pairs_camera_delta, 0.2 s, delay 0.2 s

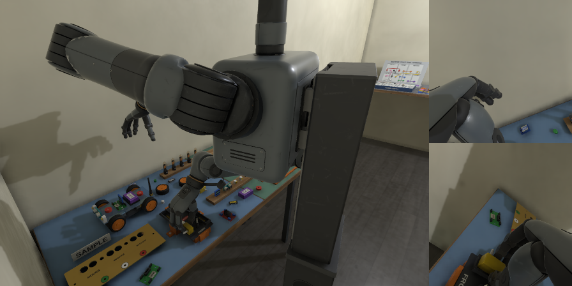R -98 277 787, 2 91 40, -75 28 -60, 13, tips 17 30 123, 25 60 124, 6 60 124, -14 43 56. L -296 -30 956, 4 91 42, 86 19 -48, 96, tips 17 13 122, 29 -106 123, 6 -107 125, -18 -107 121. Base. Camera 632, -4 -91 -42

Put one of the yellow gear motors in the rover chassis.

R: position x=+1 y=+4 z=+2 rotation rx=+0.2 ry=+0.1 rz=-0.2 grip=+1 thumb thumb_x=+0 thumb_y=-1 thumb_z=+0 index index_x=+0 index_y=+1 index_z=+0 middle middle_x=+0 middle_y=+1 middle_z=+0 ring ring_x=+0 ring_y=+0 ring_z=+0 | L: position x=+0 y=+0 z=+0 | base forward=+0 left=+0 turn_left=+0.0
